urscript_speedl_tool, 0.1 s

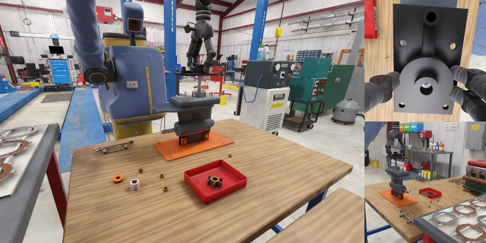R 78 22 760, -1 100 1, -48 -1 88, 64, tips 0 -44 176, 15 43 178, -15 43 178. Camera 384, 1 33 94, 100 -2 0

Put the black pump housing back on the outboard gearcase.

speedl(in_tool([-0.001, 0.000, 0.081, 0.00, 0.00, 0.00]), a=5)
rq_move(172)
set_thumb([0.000, 0.000, 0.000])
set_index([0.000, 0.000, 0.000])
set_middle([0.000, 0.000, 0.000])
